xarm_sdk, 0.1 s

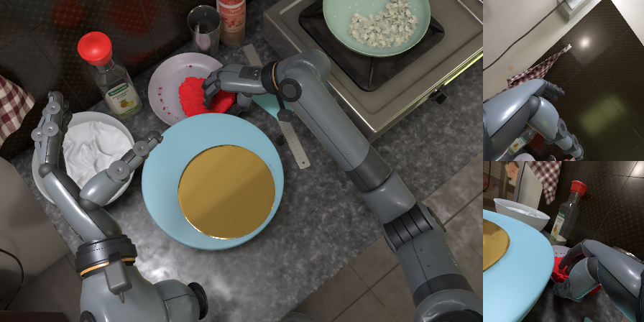R 660 -261 36, 11 40 -91, 83 46 30, 28, tips 17 24 124, 26 69 125, 6 69 124, -15 69 121. L 558 -36 467, 53 -85 -1, -85 -53 -5, 96, tips 17 13 122, 29 -106 124, 6 -107 125, -18 -107 121. Camera 297 -28 977, 24 -20 -95, -62 -79 1
right.set_servo_cartesian([660.1, -261.4, 35.6, 161.6, -16.7, 124.5])
right.set_gripper_position(251)
right.move_thumb(16.9, 24.2, 123.9)
right.move_index(25.5, 69.0, 124.6)
right.move_middle(5.6, 69.0, 124.3)
right.move_ring(-14.6, 69.5, 120.9)
left.set_servo_cartesian([558.4, -35.7, 466.6, -101.6, -87.1, -136.2])
left.set_gripper_position(850)
left.move_thumb(16.8, 12.6, 122.0)
left.move_index(29.1, -105.9, 123.5)
left.move_middle(5.6, -106.9, 124.6)
left.move_ring(-18.0, -107.0, 121.0)

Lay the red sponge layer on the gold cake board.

right.set_servo_cartesian([658.3, -266.3, 45.8, 156.7, -16.6, 125.9])
right.set_gripper_position(293)
right.move_thumb(16.9, 21.7, 123.9)
right.move_index(25.5, 71.5, 124.6)
right.move_middle(5.6, 71.5, 125.1)
right.move_ring(-14.6, 71.9, 120.9)
left.set_servo_cartesian([557.9, -36.2, 467.0, -101.3, -87.0, -136.5])
